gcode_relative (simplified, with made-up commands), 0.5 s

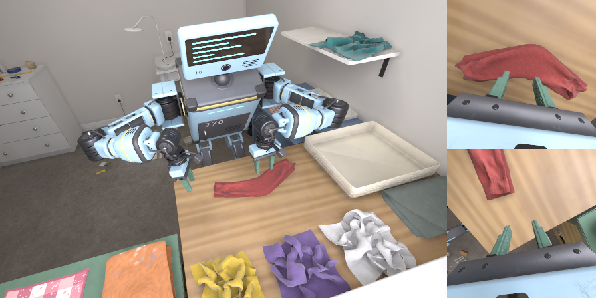R 425 -225 850, 6 16 -98, 94 -34 0, 44. L 437 76 845, 1 0 -100, 10 -99 0, 50. Base. Camera 1044 -200 1488, -76 15 -63, 26 96 -8

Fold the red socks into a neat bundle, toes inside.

T1 G91 G1 X0.4 Y-5.4 Z1.6 A0.1 B-0.1 C-0.5 S43.8
T2 G91 G1 X2.6 Y-3.9 Z0.2 A0.4 B0.3 C2.2 S49.7
